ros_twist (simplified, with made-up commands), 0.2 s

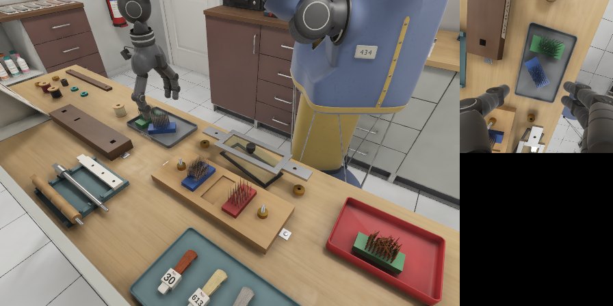R 354 -732 119, -1 3 -100, -92 40 2, 101, tips 0 -63 176, 15 61 178, -15 61 178. Base. Camera 1036 -486 512, -75 -3 -66, -3 100 -1

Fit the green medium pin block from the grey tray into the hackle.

twist: {linear: {x: -0.144, y: -0.177, z: -0.004}, angular: {x: 0.00, y: 0.00, z: -0.44}}
gripper: {position: 0.102}
thumb: {thumb_x: 0.000, thumb_y: 0.000, thumb_z: 0.000}
index: {index_x: 0.000, index_y: 0.000, index_z: 0.000}
middle: {middle_x: 0.000, middle_y: 0.000, middle_z: 0.000}
cmd_vel: {linear: {x: 0.000, y: 0.000}, angular: {z: 0.00}}
